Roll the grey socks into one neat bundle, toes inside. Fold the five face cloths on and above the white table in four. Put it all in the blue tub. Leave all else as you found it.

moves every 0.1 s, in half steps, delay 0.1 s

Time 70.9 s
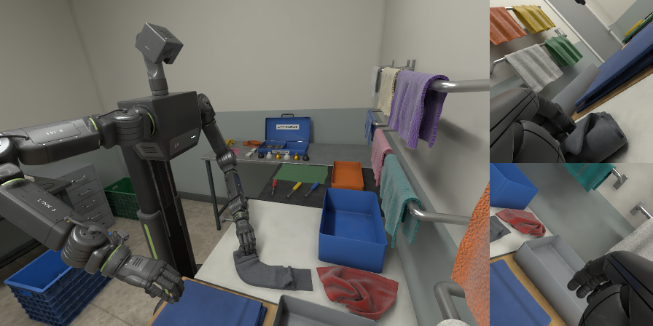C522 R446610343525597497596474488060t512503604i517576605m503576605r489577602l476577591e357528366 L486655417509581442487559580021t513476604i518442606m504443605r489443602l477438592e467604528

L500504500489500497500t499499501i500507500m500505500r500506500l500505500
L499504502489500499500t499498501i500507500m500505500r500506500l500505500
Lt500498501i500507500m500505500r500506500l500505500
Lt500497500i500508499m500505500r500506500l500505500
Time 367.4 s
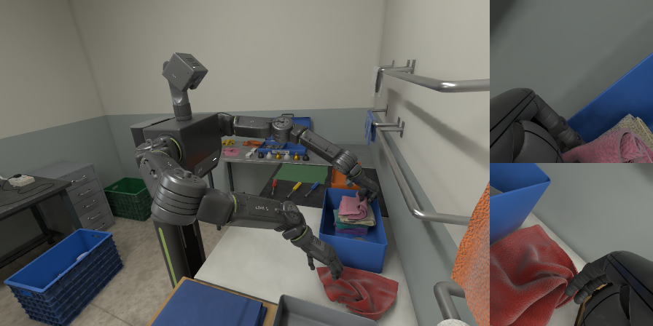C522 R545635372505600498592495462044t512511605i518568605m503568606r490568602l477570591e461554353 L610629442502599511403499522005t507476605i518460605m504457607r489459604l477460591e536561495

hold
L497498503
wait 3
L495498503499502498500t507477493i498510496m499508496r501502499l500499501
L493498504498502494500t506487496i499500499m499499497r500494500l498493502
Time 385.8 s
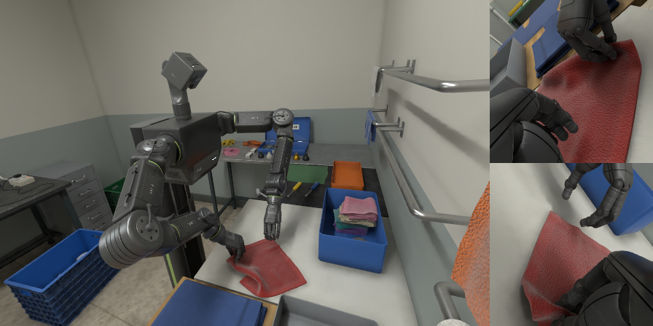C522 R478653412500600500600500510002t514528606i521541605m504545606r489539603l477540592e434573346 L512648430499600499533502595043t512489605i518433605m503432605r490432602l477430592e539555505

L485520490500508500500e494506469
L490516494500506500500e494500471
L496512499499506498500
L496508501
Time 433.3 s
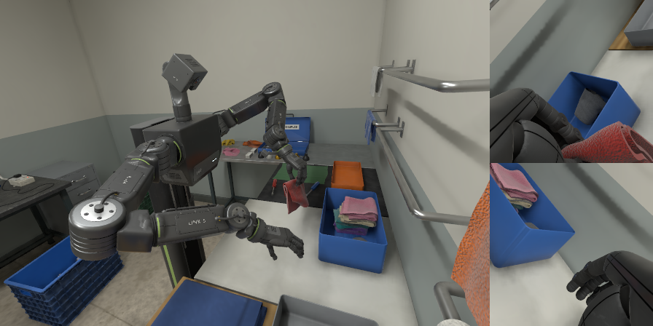C522 R519622377524597502597476504056t512504605i517574606m503574605r489574602l477575591e422563343 L542602445505600495429507570006t510474605i519456606m503456606r489459603l477460592e532527532

hold
hold
hold
R500496506504502501500
R501494510509506502500
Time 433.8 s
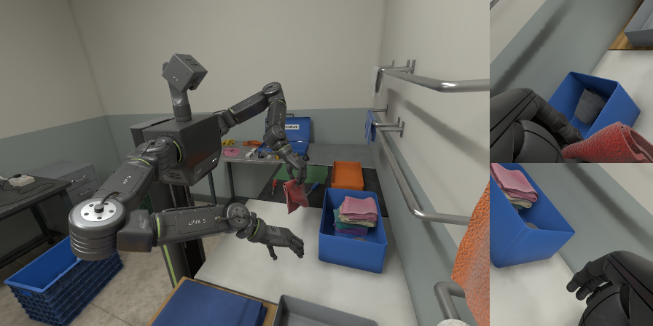C522 R519622377524597502597476504056t512504605i517574606m503574605r489574602l477575591e422563343 L542602445505600495429507570006t510474605i519456606m503456606r489459603l477460592e532527532

R502492516517510502500
R501490520521514501500
R503488526527516501500
R504484530532518502500
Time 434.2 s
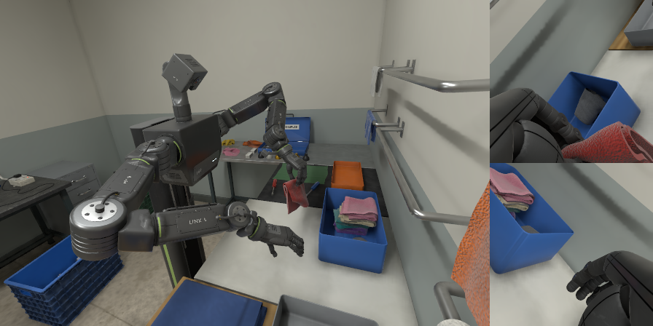C522 R520621379524597508597476498056t512504605i517574606m503574605r489574602l477575591e422563343 L542602445505600495429507570006t510474605i519456606m503456606r489459603l477460592e532527532

R504484532533520501500
R503484534535520501500
R503486534535520501500
R503486534536520503500
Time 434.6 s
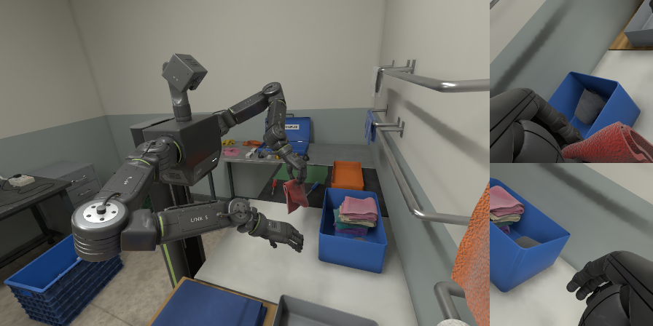C522 R521619384524594522596479484056t512504605i517574606m503574605r489574602l477575591e423564343 L542602445505600495429507570006t510474605i519456606m503456606r489459603l477460592e532527532

R503486534536520503500
R503486534533520501500
R501486535532522497500
R501488535532522496500
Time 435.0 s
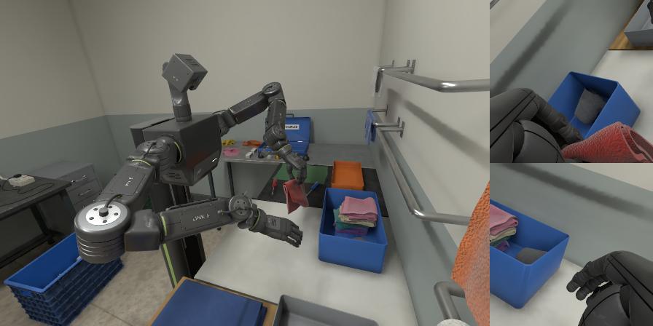C522 R521617390527589538594485469056t512504605i517574606m503574605r489574602l477575591e424565343 L542602445505600495429507570006t510474605i519456606m503456606r489459603l477460592e532527532

R501488535533522491500
R499488535532522489500
R499488535532524487500
R499488535531524485500
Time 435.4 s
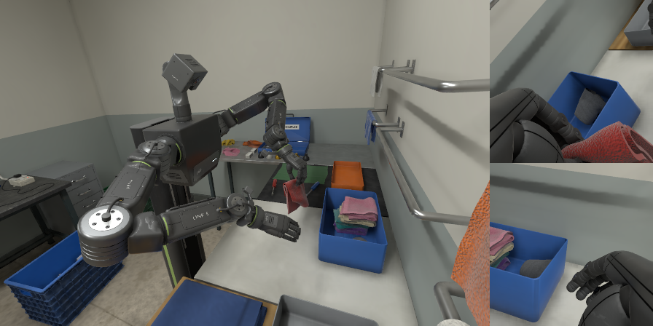C522 R522615396535580549589489455056t512504605i517574606m503574605r489574602l477575591e424569344 L542602445505600495429507570006t510474605i519456606m503456606r489459603l477460592e532527532

R499488535529524486500e506528507
R500490537529524486500e508530506
R500490539530524488500
R501492541532524487500
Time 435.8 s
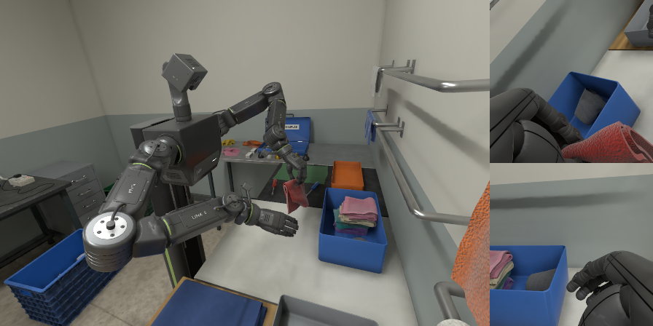C522 R523613401548568556581491442056t512504605i517574606m503574605r489574602l477575591e424573345 L542602445505600495429507570006t510474605i519456606m503456606r489459603l477460592e533527532

R503492543532524487500
R504492546531524485500
R508494552528524482500
R509496556525522479500
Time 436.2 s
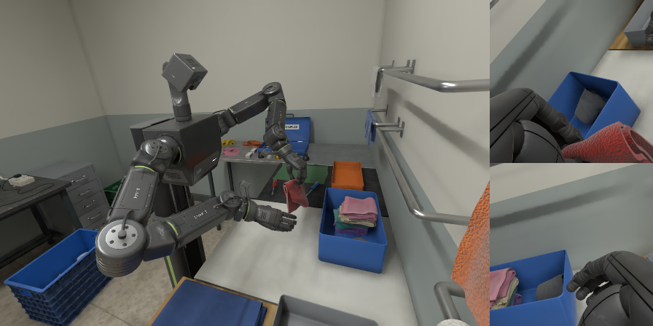C522 R524611408559554559572497431056t512504605i517574606m503574605r489574602l477575591e427580347 L542602445505600495429507570006t510474605i519456606m503456606r489459603l477460592e533527532

R511496557523522477500e537574538
R511496555521520480500
R509496549518516483500
R507498540513512486500
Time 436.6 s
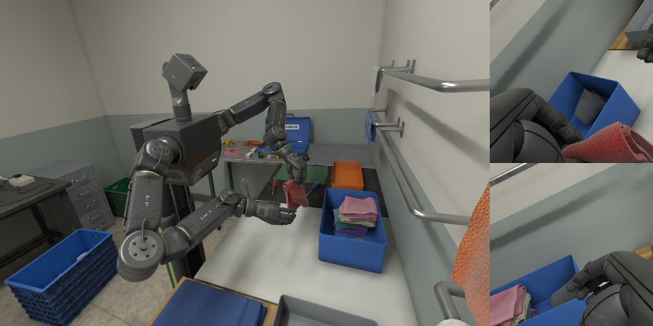C522 R526610417572539558563499422056t512504605i517574606m503574605r489574602l477575591e432592352 L542602445505600495429507570006t510474605i519456606m503456606r489459603l477460592e533527532

R505498526508508492500e512540528
Re504524515
hold
hold
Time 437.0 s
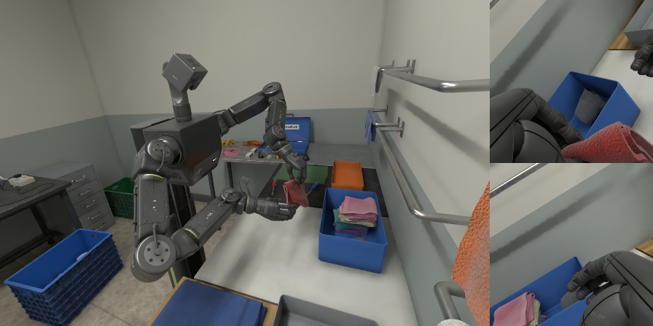C522 R527610421577531556558500419056t512504605i517574606m503574605r489574602l477575591e435599357 L542602445505600495429507570006t510474605i519456606m503456606r489459603l477460592e533527532

hold
R501500504
R503500505e503512510
R511500510e506520515
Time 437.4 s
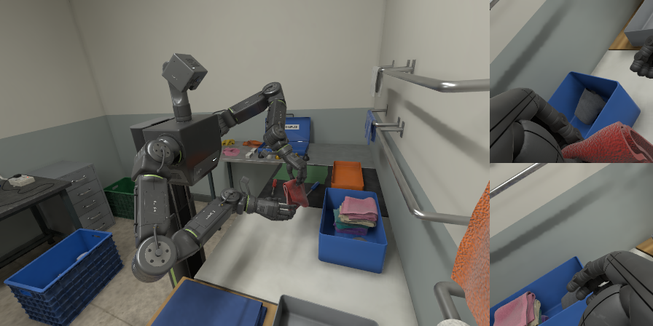C522 R528610422577531556558501419056t512504605i517574606m503574605r489574602l477575591e435599357 L542602445505600495429507570006t510474605i519456606m503456606r489459603l477460592e533527532

R516500512e509522518
R518502514
R521502515
R523502517
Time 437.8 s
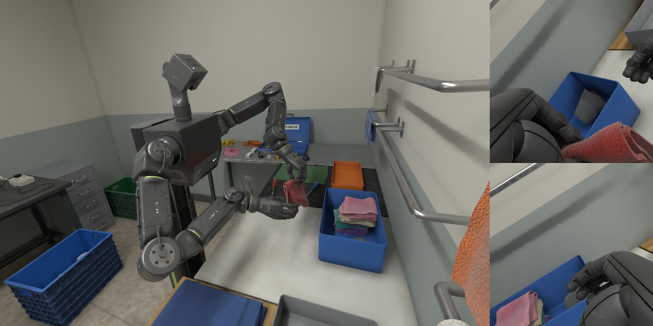C522 R530610423577531556558501419056t512504605i517574606m503574605r489574602l477575591e436602360 L542602445505600495429507570006t510474605i519456606m503456606r489459603l477460592e532527532

R524502518
R524504518
R524504518
R523506517
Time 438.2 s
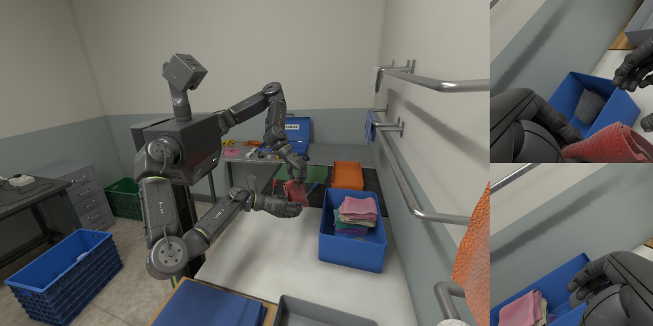C522 R534611426577531556558501419056t512504605i517574606m503574605r489574602l477575591e440605363 L542602445505600495429507570006t510474605i519456606m503456606r489459603l477460592e533527532

R521506517
R521508517
R522508519
R519508518
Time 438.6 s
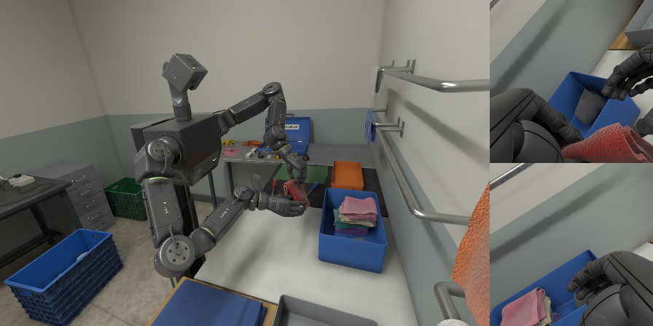C522 R538612429577531556558500419056t512504605i517574606m503574605r489574602l477575591e444607366 L542602445505600495429507570006t510474605i519456606m503456606r489459603l477460592e533527532

R519508516
R514508513
R511506510
hold
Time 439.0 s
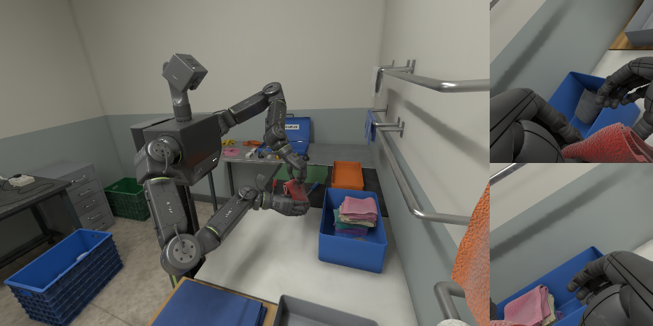C522 R542613431577531556558500419056t512504605i517574606m503574605r489574602l477575591e447608369 L542602445505600495429507570006t510474605i519456606m503456606r489459603l477460592e533527532

hold
hold
hold
hold
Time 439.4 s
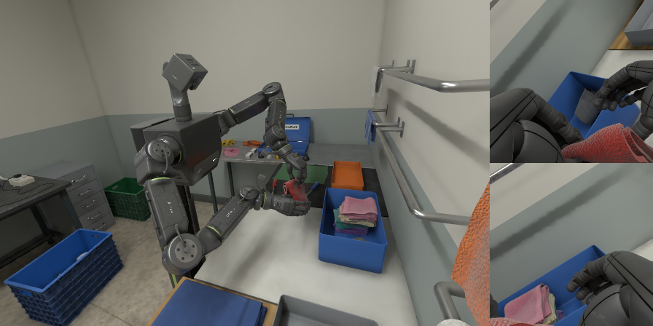C522 R542614432577531556558500419056t512504605i517574606m503574605r489574602l477575591e447609370 L542602445505600495429507570006t510474605i519456606m503456606r489459603l477460592e533527532

hold
hold
hold
R499502502e506498498
R501508504e506498500
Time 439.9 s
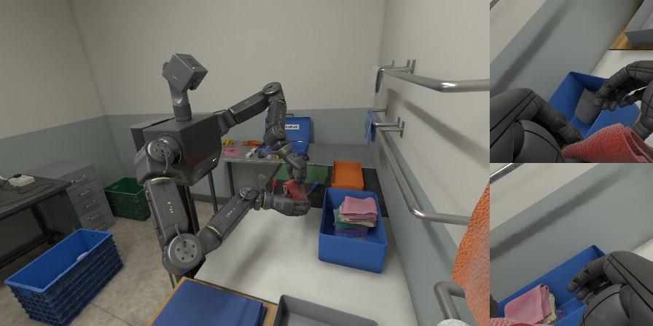C522 R542614432577531556558500419056t512504605i517574606m503574605r489574602l477575591e447609370 L542602445505600495429507570006t510474605i519456606m503456606r489459603l477460592e533527532

R503514505
R503518505
R503524505
R503526503e492518517
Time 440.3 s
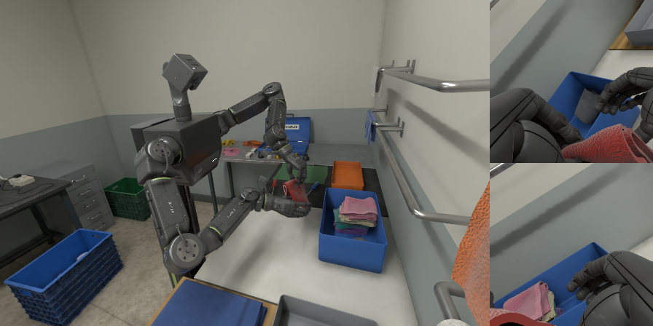C522 R543616432577531556558500419056t512504605i517574606m503574605r489574602l477575591e448609370 L542602445505600495429507570006t510474605i519456606m503456606r489459603l477460592e532527532

R503530503e486524518
R501530502e482524519
R500530500e482524519
R500530500e480522520
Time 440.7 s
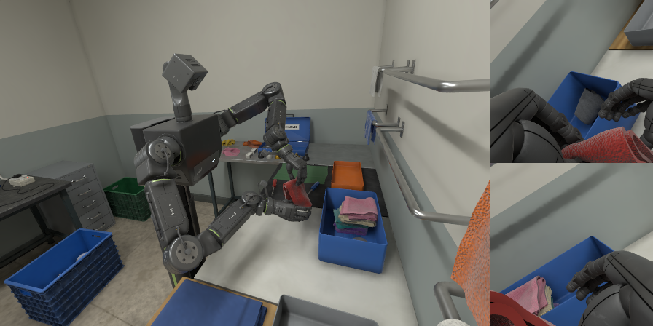C522 R544621433577531556558501419056t513504605i517574606m503574605r489574602l477575591e446612373 L542602445505600495429507570006t510474605i519456606m503456606r489459603l477460592e532527532

R498532501e480522520
R498532501e480522520
R498530501e480522520
R498532501e481520522
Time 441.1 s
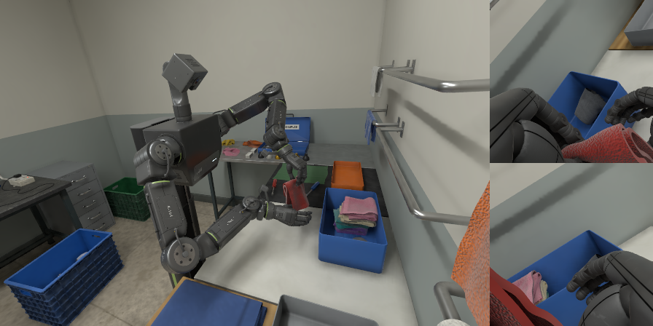C522 R544626433577531556558500419056t512504605i517574606m503574605r489574602l477575591e443616376 L542602445505600495429507570006t510474605i519456606m503456606r489459603l477460592e532527532

R498532499e481520522
R498532499e483520521
R498530501e483520523
R500526500e485518523
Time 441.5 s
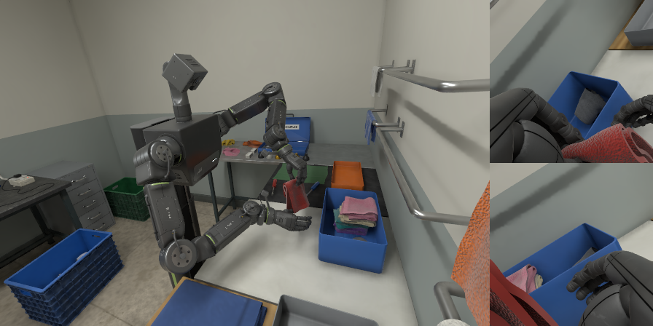C522 R544631433577531556558500419056t512504605i517574606m503574605r489574602l477575591e440619379 L542602445505600495429507570006t510474605i519456606m503456606r489459603l477460592e532527532

R498522501e485516523
R498518501e487514520
hold
R498504501
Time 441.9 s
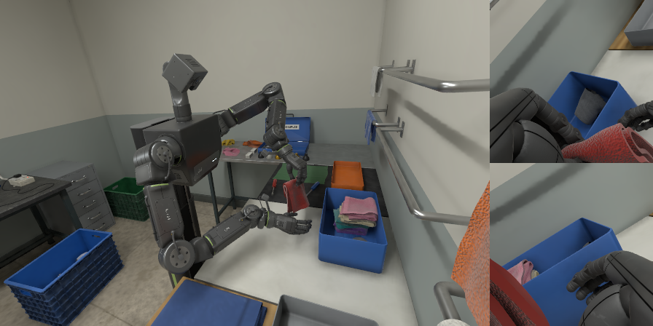C522 R544635433577531556558501419056t512504605i517574606m503574605r489574602l477575591e437622382 L542602445505600495429507570006t510474605i519456606m503456606r489459603l477460592e532527532

hold
hold
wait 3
R490498494
R482498486
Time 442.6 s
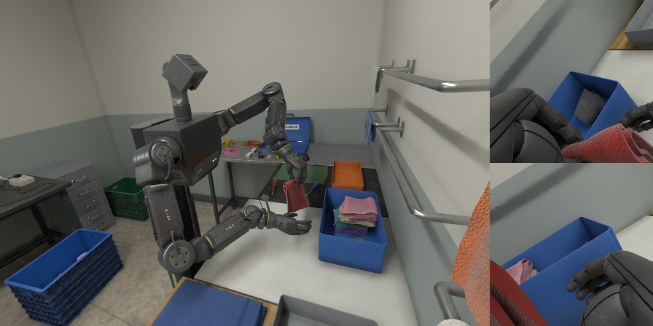C522 R544635433577531556558500419056t512504605i517574606m503574605r489574602l477575591e436622383 L542602445505600495429507570006t510474605i519456606m503456606r489459603l477460592e532527532

R471498477
R463498471
R458498466
R456496468
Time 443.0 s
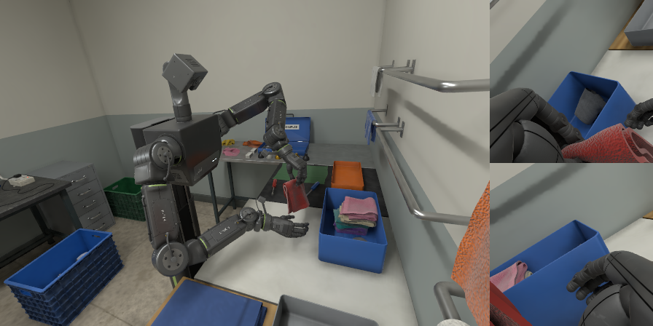C522 R540635429577531556558500419056t512504605i517574606m503574605r489574602l477575591e433622381 L542602445505600495429507570006t510474605i519456606m503456606r489459603l477460592e532527532

R458494476
R463490485e472486474
R467480492500498500500
R470468498
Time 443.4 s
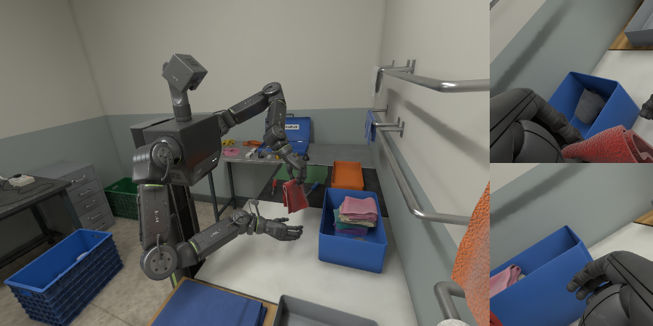C522 R533634425577531556558501419056t512504605i517574606m503574605r489574602l477575591e426620376 L542602445505600495429507570006t510474605i519456606m503456606r489459603l477460592e532527532

R471458500500496500500
R473450501499496498500
R480446501499496498500
R486444502499496498500
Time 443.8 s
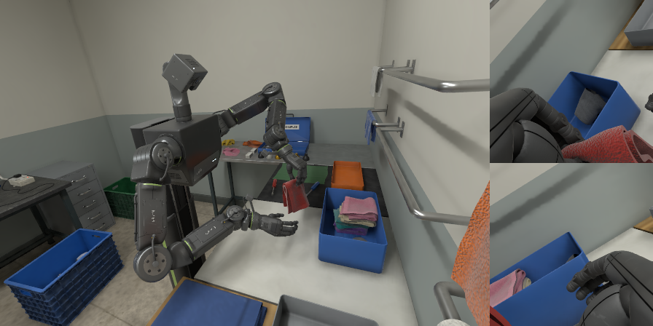C522 R529628425576531557560500420056t512504605i517574606m503574605r489574602l477575591e424617372 L542602445505600495429507570006t510474605i519456606m503456606r489459603l477460592e532528532

R493442506e516482481
R499442511
R504442515
R506446521
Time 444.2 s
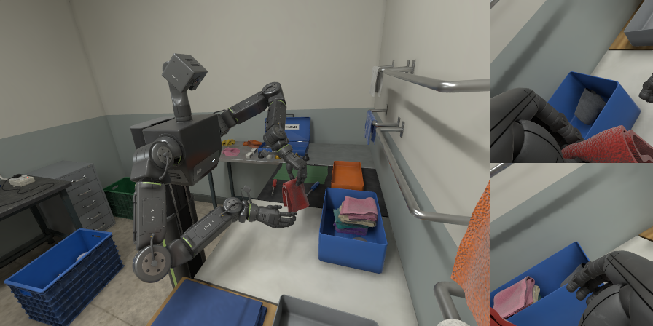C522 R528619426576531558561500421056t512504605i517574606m503574605r489574602l477575591e425614370 L542602445505600495429507570006t510474605i519456606m503456606r489459603l477460592e533527532

R508456523
R508472521
R509484518
R510494516
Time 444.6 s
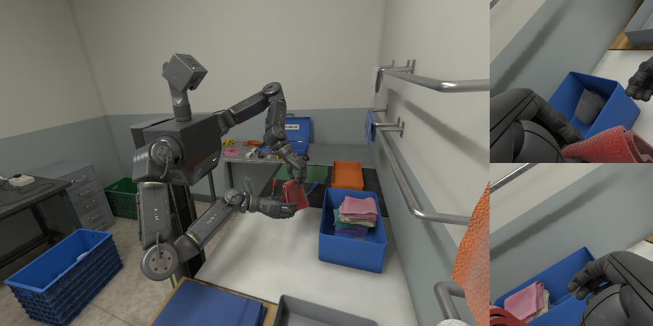C522 R530612429575531558561500421056t512504605i517574606m503574605r489574602l477575591e430615370 L542602445505600495429507570006t510474605i519456606m503456606r489459603l477460592e533527532

R512500513
R513504511
R511506510
R508506506
